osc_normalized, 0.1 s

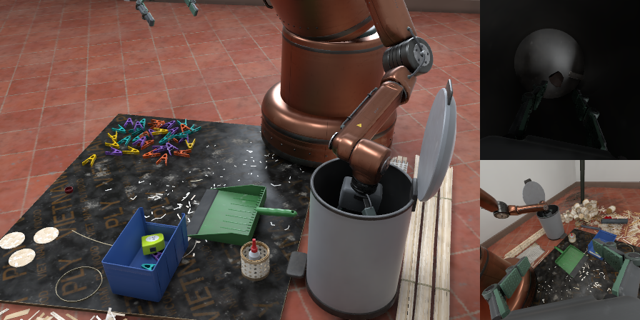R 569 -51 601, -7 84 -54, 100 9 1, 138. L 415 614 149, 8 -11 -99, 71 -69 14, 63. Camera 1107 1324 1055, -39 -73 -56, -87 50 -4

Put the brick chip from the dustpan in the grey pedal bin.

[0.000, 0.000, 0.000, 0.000, 0.000, 0.000, -1.00, 0.000, 0.000, 0.137, 0.000, 0.000, 0.000, 0.09]
